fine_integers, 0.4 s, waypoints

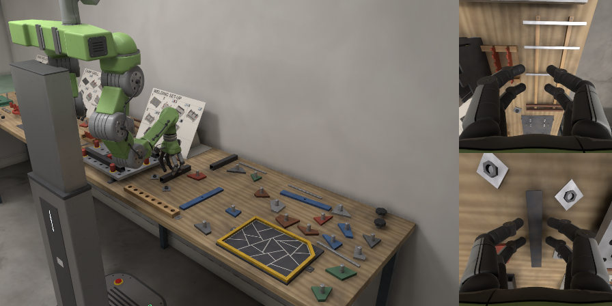R 354 -105 40, -1 0 -100, -1 100 0, 37, tips 19 -26 146, 18 26 146, -18 25 146, -18 -25 146. L 275 550 155, 0 0 -100, -100 3 0, 34, tips 19 25 146, 18 -25 147, -18 -25 147, -18 25 147. Base. Camera -731 -1384 873, 69 59 -41, 65 -76 0
35399,-10501,4046,210,-31317,72,3678,1860,-2646,14616,1842,2632,14576,-1842,2550,14596,-1842,-2538,14601,27528,54999,15503,-21855,22562,-8,3404,1855,2510,14638,1842,-2493,14658,-1842,-2487,14663,-1842,2460,14655,0,0,0

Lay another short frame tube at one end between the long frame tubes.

35426,-10601,2279,202,-31351,69,3829,1860,-2735,14711,1842,2707,14674,-1842,2713,14668,-1842,-2701,14673,27512,55019,15493,-21852,22558,-9,3433,1856,2594,14636,1842,-2552,14626,-1842,-2458,14616,-1842,2422,14691,-4,0,-2
